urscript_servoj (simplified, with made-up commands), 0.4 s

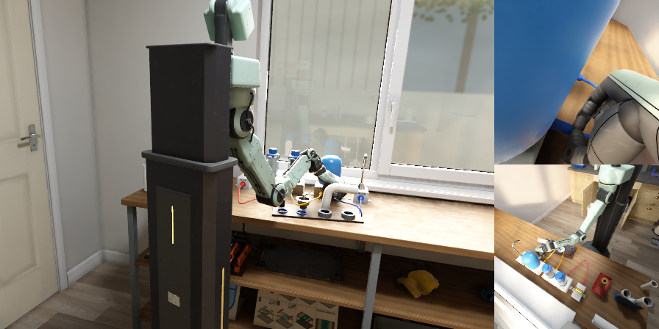R joints 3 35 79 -37 -91 71, 758 -153 20, 20 -3 -98, 20 -98 7, 0, tips 23 47 129, 25 63 130, 8 54 76, -14 52 67. Torso joints 506. Base. Camera -767 -610 542, 82 53 -23, 55 -83 4
servoj([0.0515, 0.6076, 1.3746, -0.6375, -1.5825, 1.2363])
rq_move(255)
set_thumb([0.023, 0.047, 0.129])
set_index([0.025, 0.063, 0.130])
set_middle([0.008, 0.054, 0.076])
set_ring([-0.014, 0.052, 0.067])
set_torso([0.506])
set_base([0.000, 0.000, 0.0000])

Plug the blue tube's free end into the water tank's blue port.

servoj([0.0401, 0.6506, 1.3021, -0.6428, -1.5610, 1.2639])
set_thumb([0.027, 0.073, 0.110])
set_index([0.031, 0.038, 0.111])
set_middle([0.008, 0.053, 0.076])
set_base([0.000, 0.000, 0.0007])
